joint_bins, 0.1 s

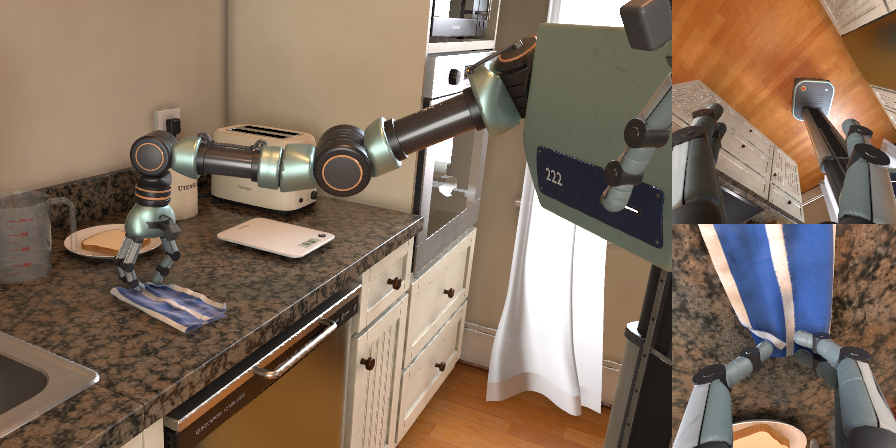R joints 53 24 39 16 -88 -49, 647 -477 932, 10 -1 -99, 86 51 8, 23, tips 0 -21 143, 12 19 145, -12 20 145. L joints 19 142 129 -37 77 -66, 315 326 1293, 0 0 -100, 0 -100 0, 126, tips 0 75 145, 12 -74 147, -12 -74 147. Torso joints 778. Camera 638 617 1404, -28 -91 -32, -96 28 5

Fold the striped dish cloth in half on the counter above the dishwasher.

123 130 135 129 130 129 63 128 128 128 128 127 128 128 128 128 128 128 128 128 128 128 255 128 128 128 128 128 128 128 128 128 128
